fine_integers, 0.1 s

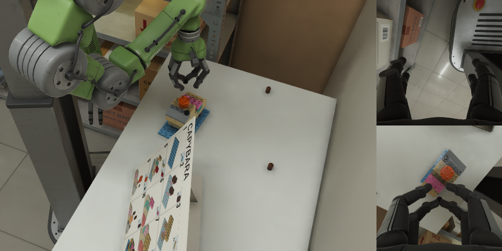R 292 -19 951, 3 -14 -99, -99 -15 0, 26, tips 18 -21 146, 18 21 147, -18 8 142, -18 -7 142. L -26 261 525, -8 13 -99, 0 -99 -13, 126, tips 18 74 147, 18 -74 147, -18 -74 147, -18 74 147. Base. Camera 172 -843 1815, 10 61 -79, 99 -8 6
29153,-1895,95114,23162,-19834,1658,2620,1842,-2121,14639,1842,2099,14657,-1842,781,14196,-1842,-733,14205,-2562,26103,52458,-30130,2,1156,12610,1842,7401,14657,1842,-7407,14654,-1842,-7407,14654,-1842,7408,14653,0,0,0

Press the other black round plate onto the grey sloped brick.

28052,-2979,96127,20469,-22420,1426,2646,1842,-2161,14676,1842,2128,14665,-1842,-610,13395,-1842,655,13406,-2554,26100,52461,-30122,2,1164,12610,1842,7402,14656,1842,-7409,14652,-1842,-7409,14652,-1842,7410,14652,7,-3,0
